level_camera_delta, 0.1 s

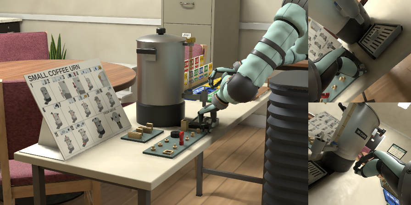R 244 416 1965, -52 84 -14, -84 -48 25, 0, tips 11 37 104, 21 40 102, 2 41 103. L 198 534 1736, 0 100 0, 88 0 -47, 3, tips 13 -29 104, 13 -52 105, 5 -37 57. Base. Camera 548, 0 24 97, 100 0 0

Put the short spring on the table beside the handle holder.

R500500500t500499501i500500499m500500500 L499488500500500500498t501495499i500504499m500500500 B500500500
